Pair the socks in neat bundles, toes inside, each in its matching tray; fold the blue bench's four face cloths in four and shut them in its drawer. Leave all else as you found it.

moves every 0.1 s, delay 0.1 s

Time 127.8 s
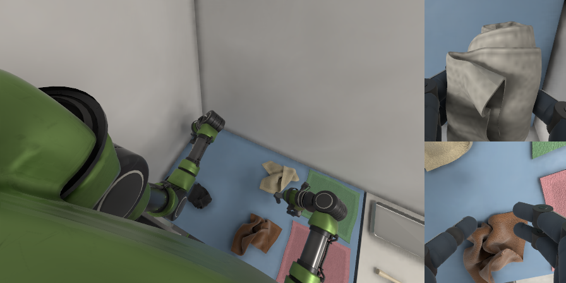C560 R575700291500600500578500437036t500473645i512526647m488526647e545650206 L484705373500600500414500551022t500520645i512481647m488480647e462650286 E529560

B491500500
B492500500
B493500500
B494500500
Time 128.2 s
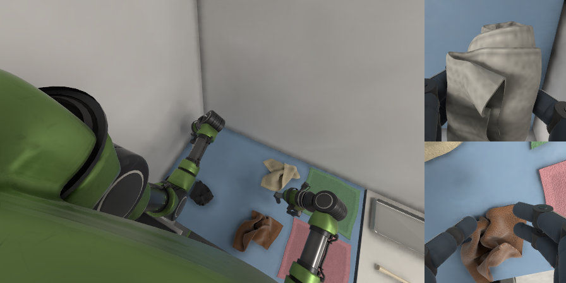C560 R575700291500600500578500437036t500473645i512526647m488526647e545650206 L484705373500600500414500552022t500520645i512481647m488480647e462650286 E529560

B496500500
B497500500
hold
hold
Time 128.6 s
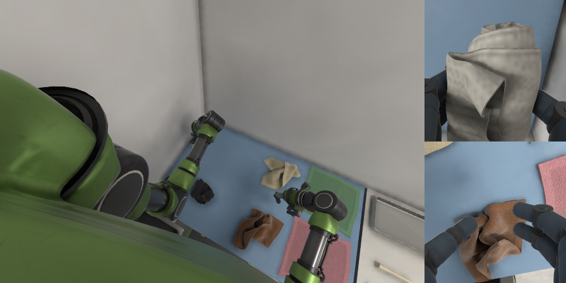C560 R575700291500600500578500437036t500473645i512526647m488526647e545650206 L484705373500600500414500551022t500520645i512481647m488480647e462650286 E529560

B499500500
B497500500
B495500500
B494500500
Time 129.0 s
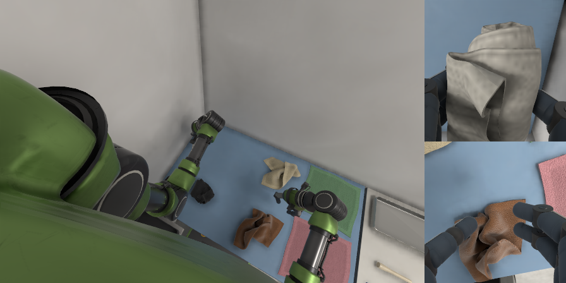C560 R575700291500600500578500437036t500473645i512526647m488526647e544650205 L484705373500600500414500551022t500520645i512481647m488480647e462650285 E529560

B493500500
B492500500
B491500500
B490500500
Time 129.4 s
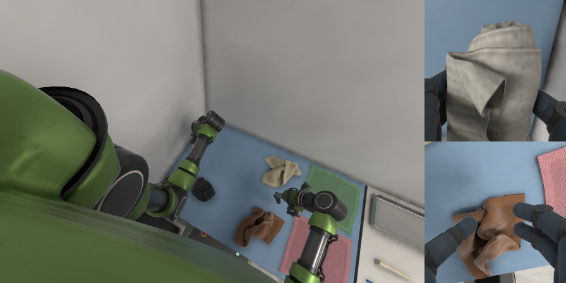C560 R575700291500600500578500437036t500473645i512526647m488526647e545650206 L484705373500600500414500551022t500520645i512481647m488480647e462650286 E529560

B490500500
B490500500
B490500500
B489500500
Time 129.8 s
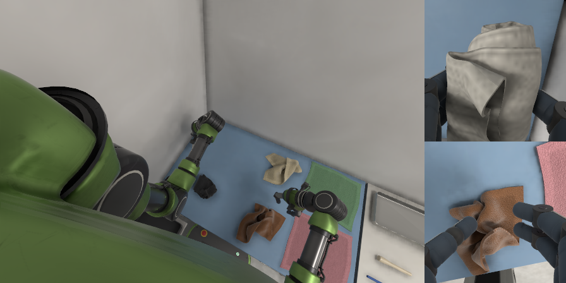C560 R575700291500600500578500437036t500473645i512526647m488526647e545650206 L484705373500600500414500551022t500520645i512481647m488480647e462650286 E529560

B489500500
B490500500
B492500500
B492500500
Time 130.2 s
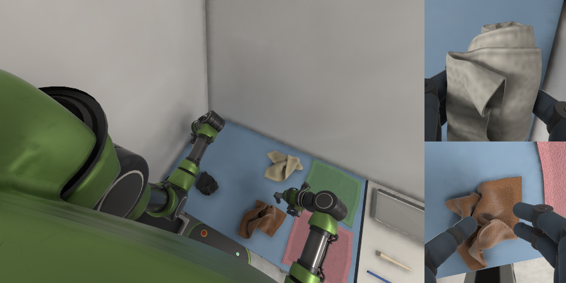C560 R575700291500600500578500437036t500473645i512526647m488526647e545650206 L484705373500600500414500551022t500520645i512481647m488480647e462650286 E529560

B493500500
B494500500
B496500500
B497500500
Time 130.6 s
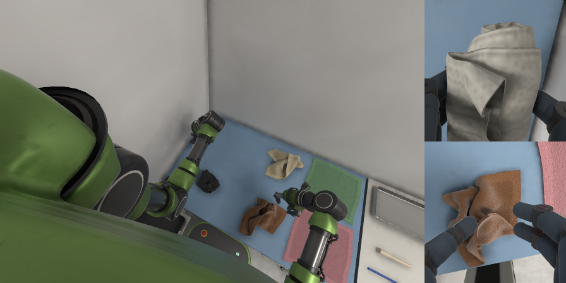C560 R575700291500600500578500437036t500473645i512526647m488526647e545650206 L484705373500600500414500552022t500520645i512481647m488480647e462650286 E529560

hold
hold
B499500500
hold
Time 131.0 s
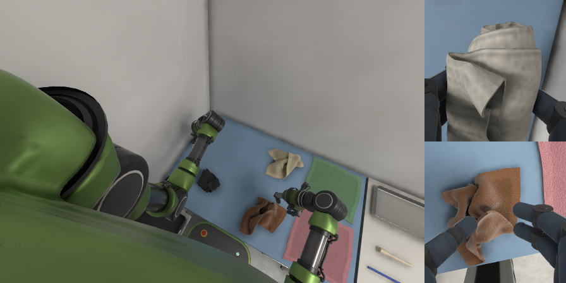C560 R575700291500600500578500437036t500473645i512526647m488526647e545650206 L484705373500600500414500551022t500520645i512481647m488480647e462650286 E529560

hold
hold
hold
hold
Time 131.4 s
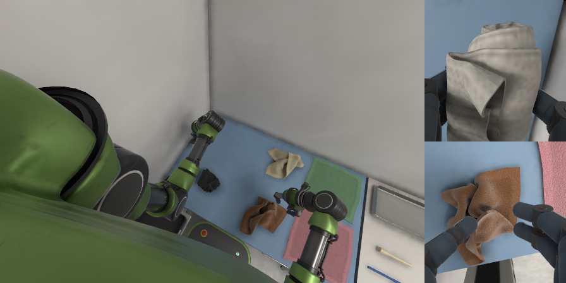C560 R575700291500600500578500437036t500473645i512526647m488526647e545650206 L484705373500600500414500551022t500520645i512481647m488480647e462650286 E529560

R492500503t500495500i500505500m500505500
R483500507t500487500i500514500m500514500
R471500512t500479500i500521500m500521500
R463500516t500474500i500526500m500526500
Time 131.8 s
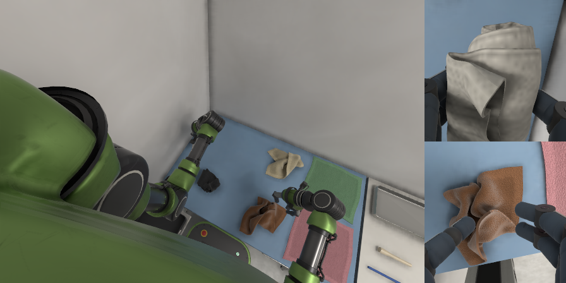C560 R573700292500600500578500437045t500468645i512530647m488530647e545650205 L484705373500600500414500551022t500520645i512481647m488480647e462650286 E529560

R457501520t500472500i500528500m500528500
R453502522t500478500i500523500m500523500
R451503522t500483499i500517499m500517499
R450503522
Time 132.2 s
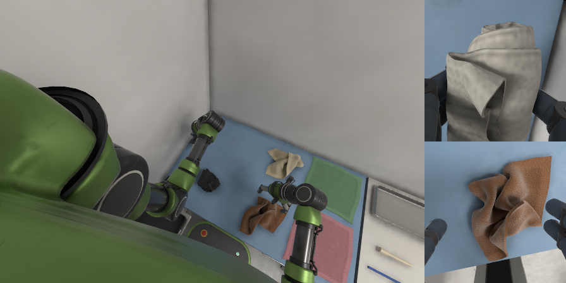C560 R560701299501600500578499437108t500437646i512562647m488562647e548651205 L484705373500600500414500551022t500520645i512481647m488480647e462650286 E529560

R449503522
R449503521500500501500t500499500
R449504520
R449504520
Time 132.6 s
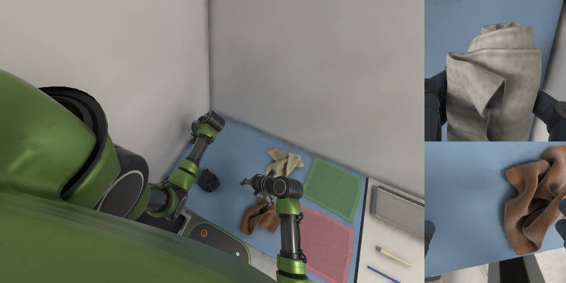C560 R544702306501600500578499437126t500428645i512570647m488570647e551651209 L484705373500600500414500551022t500520645i512481647m488480647e462650286 E529560

R450506520
R449507520
R449508519
R449509518
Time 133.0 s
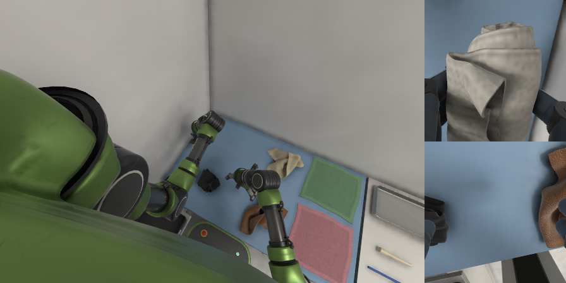C560 R528704313501600499578499437126t500428645i512571647m488570646e552651217 L484705373500600500414500551022t500520645i512481647m488480647e462650286 E529560

R449511518
R450512517
R453512515
R458511513
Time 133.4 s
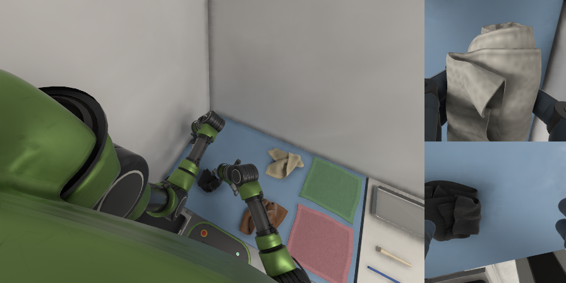C560 R511708319501600499578499437126t500428645i512571647m488570646e550651226 L484705373500600500414500551022t500520645i512481647m488480647e462650285 E529560

R466509510
R474507508
R484504504
hold
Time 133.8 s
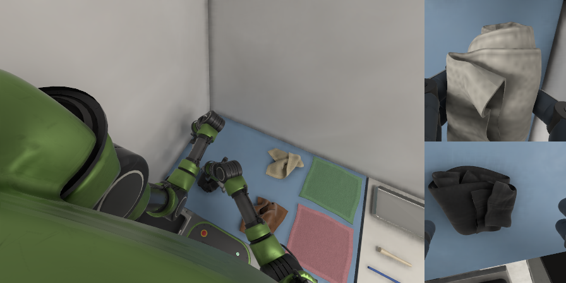C560 R499711323500600500578499437126t500428645i512571647m488571646e546650233 L484705373500600500414500551022t500520645i512481647m488480647e462650285 E529560

hold
hold
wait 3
R501499499
R501499498
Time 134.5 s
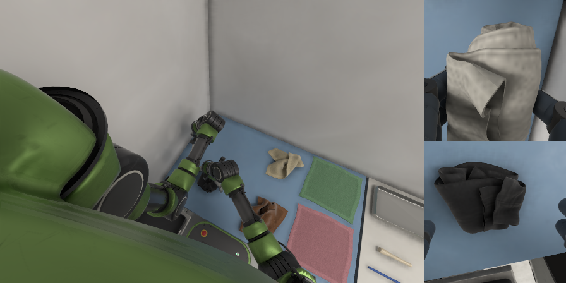C560 R497712324500600500578500437126t500428645i512571647m488571646e545650234 L484705373500600500414500551022t500520645i512481647m488480647e462650285 E529560

hold
hold
hold
R496502502500499500500t500497500i500503500m500503500
R492505504500498500500
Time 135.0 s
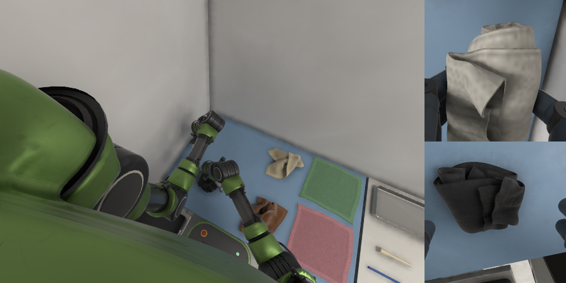C560 R497712324500600500578500437126t500428645i512571647m488571646e545650234 L484705373500600500414500551022t500520645i512481647m488480647e462650285 E529560

R489508505500497500500
R489510505500497500500i500501500m500501500
R491513504501497500500
R494515502501497500500
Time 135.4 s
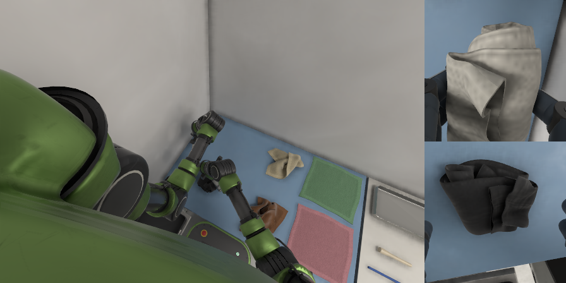C560 R494715326500600499580499440126t500425645i512574646m488574646e544649237 L484705373500600500414500551022t500520645i512481647m488480647e462650285 E529560

R497519500
R499522500
R500525499
R500525499
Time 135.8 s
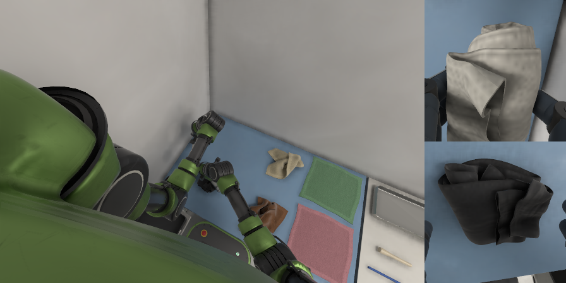C560 R492721327500600500581500441126t500425645i512574646m488574646e542649239 L484705373500600500414500551022t500520645i512481647m488480647e462650285 E529560

R500521498
R500516499
R500511499
R500509499
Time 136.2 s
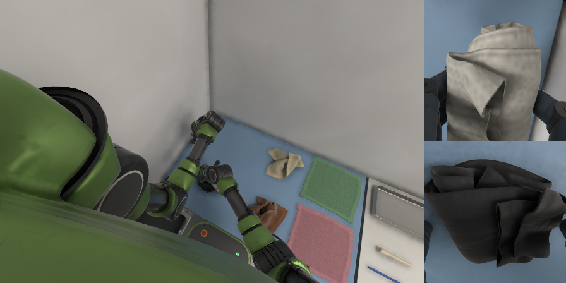C560 R492728326500600500581500441126t500425645i512574646m488574646e542648240 L484705373500600500414500551022t500520645i512481647m488480647e462650285 E529560

R500506499
R501505498
R500502499
hold
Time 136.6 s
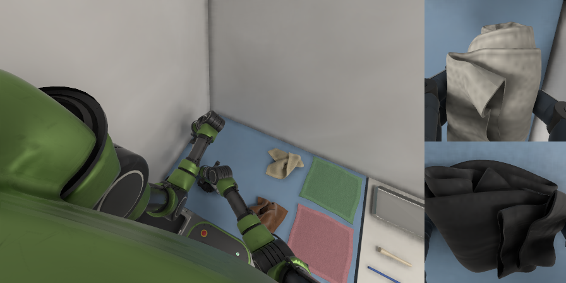C560 R492730326500600500581500441126t500425645i512574646m488574646e541648241 L484705373500600500414500551022t500520645i512481647m488480647e462650285 E529560

hold
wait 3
Rt500505500i500495500m500495500
Rt500513500i500487500m500487500
Ri500488500m500488500
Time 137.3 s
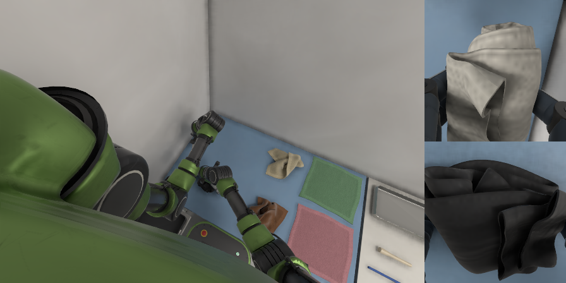C560 R492731326500600500581500441126t500428646i512571647m488571647e541648241 L484705373500600500414500551022t500520645i512481647m488480647e462650285 E529560

Rt500511500i500488500m500488500
Rt500512500i500488500m500488500
Rt500512500i500488500m500488500
Rt500512500i500488500m500488500
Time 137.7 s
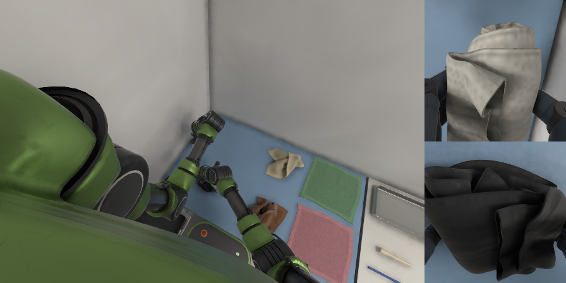C560 R492731326500600500581500441095t500443646i512555647m488555647e541648241 L484705373500600500414500551022t500520645i512481647m488480647e462650285 E529560

Rt500512500i500488500m500488500
Rt500512500i500488500m500488500
Rt500512500i500488500m500488500
Rt500512500i500488500m500488500
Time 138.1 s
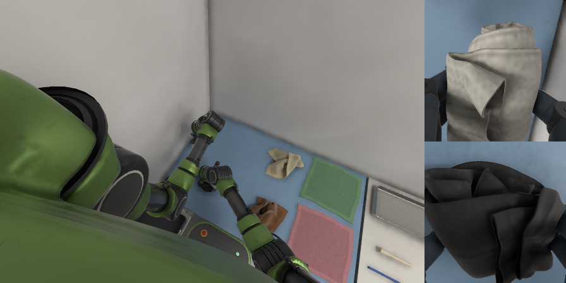C560 R492731326500600500581500441067t500457646i512542647m488541647e541648241 L484705373500600500414500551022t500520645i512481647m488480647e462650285 E529560

Rt500512500i500488500m500488500
Rt500512498i500491499m500491499
Rt500525492i500481495m500481495
Rt500531487i500475492m500475492
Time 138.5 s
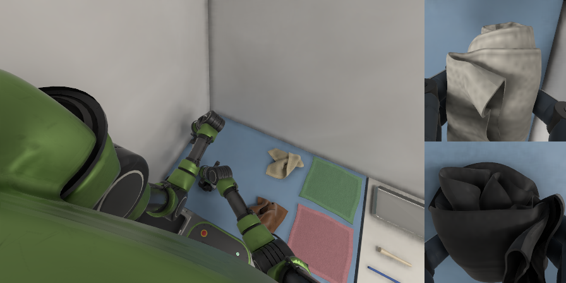C560 R492731326500600500581500441041t500471645i512529646m488529646e541648241 L484705373500600500414500551022t500520645i512481647m488480647e462650285 E529560

Rt500522492i500481495m500481495
Rt500507499i500491499m500492499
Rt500500503i500498501m500498501
Rt500498503i500499501m500499501
